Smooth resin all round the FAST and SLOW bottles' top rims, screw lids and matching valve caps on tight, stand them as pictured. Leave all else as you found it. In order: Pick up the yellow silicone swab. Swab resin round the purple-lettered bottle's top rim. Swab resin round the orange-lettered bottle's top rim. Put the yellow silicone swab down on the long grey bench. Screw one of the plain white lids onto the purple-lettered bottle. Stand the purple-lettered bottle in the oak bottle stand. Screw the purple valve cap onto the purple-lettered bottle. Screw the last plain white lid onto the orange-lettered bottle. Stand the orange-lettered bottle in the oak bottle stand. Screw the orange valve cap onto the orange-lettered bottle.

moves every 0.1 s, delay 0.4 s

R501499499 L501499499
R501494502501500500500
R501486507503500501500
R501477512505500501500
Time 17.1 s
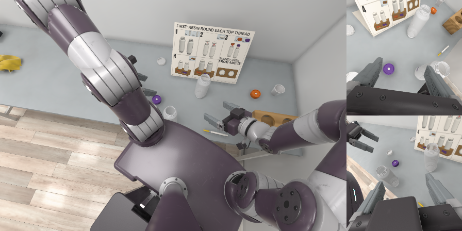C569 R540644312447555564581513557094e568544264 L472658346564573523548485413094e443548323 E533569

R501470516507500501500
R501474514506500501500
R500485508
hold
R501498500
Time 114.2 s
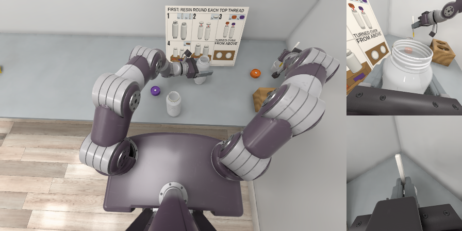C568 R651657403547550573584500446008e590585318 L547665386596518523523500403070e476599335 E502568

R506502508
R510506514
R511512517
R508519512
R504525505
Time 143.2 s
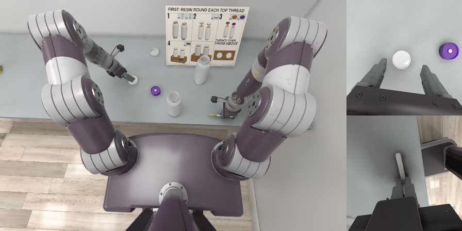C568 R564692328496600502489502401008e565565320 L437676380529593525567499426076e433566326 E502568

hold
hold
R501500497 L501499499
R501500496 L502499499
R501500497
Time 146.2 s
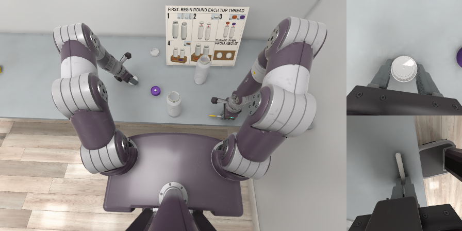C568 R565692328496600502489502401008e565566320 L440692384526593524568500427053e434579334 E502568

hold
hold
hold
R500499499500500500526 L500494498
L501487497500499498500
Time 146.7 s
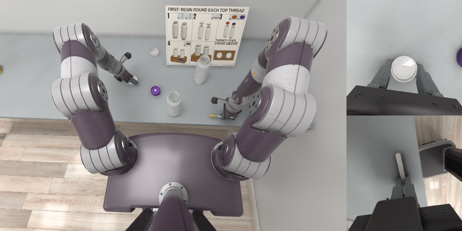C568 R565692328496600502489502401008e565566320 L440692384526594524568500427053e434579334 E502568

L505478492498494492500
R500498498500500500503 L509471484495488484500
R499490498 L513467476491481474500
R496481499501501501507 L516466470487477466500
R487472501501504504500 L517468469484478464500
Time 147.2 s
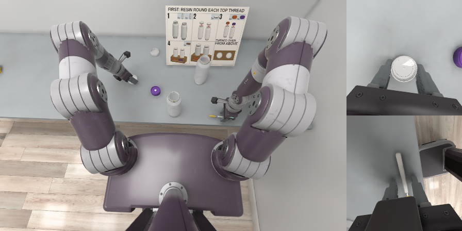C568 R565692328496600502489501401034e565566320 L440690384527593524568499427053e434578333 E502568

R477468501501507507506 L516469470482480465500
R469468501501509509500 L516471472481483467500
R465468500501510511500 L515471473480486469500
R462466498501510512507 L513471472479489470500
R458460497500511514500 L514469468475490468500
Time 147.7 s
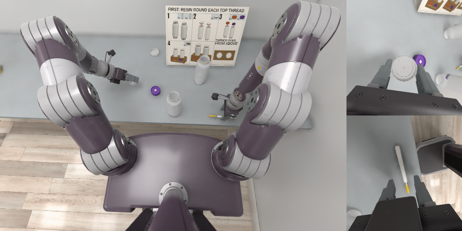C568 R562685328494600503487502401044e565558321 L446674372559578523578454456053e426570326 E502568

R455455498500512515506 L515465466470492465500
R453451499499512516500 L516462465467495463500
R452450500498512517507 L515462464465499464500
R452450500497512517500e486483453 L514462464464503465500
R451451500497512518506 L513462464465506466500
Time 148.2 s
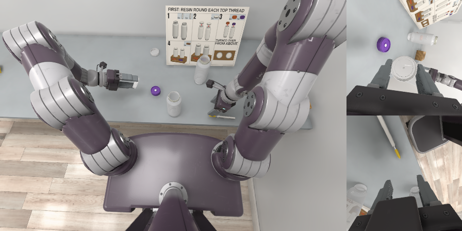C568 R541664328473596508468499405063e556543309 L455657356590540518539408507053e417570322 E502568

R449453500496512518500 L511467469470508471500
R447455502495512519500 L508474475476509477500
R443461503494512521500 L505484485485507486500
R440467505494512522500 L503493494494503494500
R438480507493512522500 L501499498
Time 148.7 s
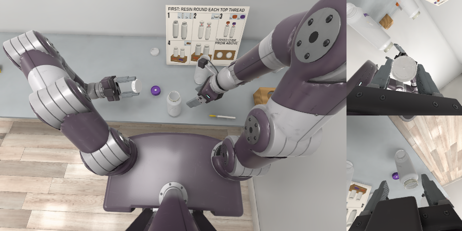C568 R516638328449585513451483415076e547531285 L462637338599488508486424564053e412576322 E502568

R438492508492511522500
R448501508493509518500
R462506507495506514500
R480505504498503508500
R494501501500502504500
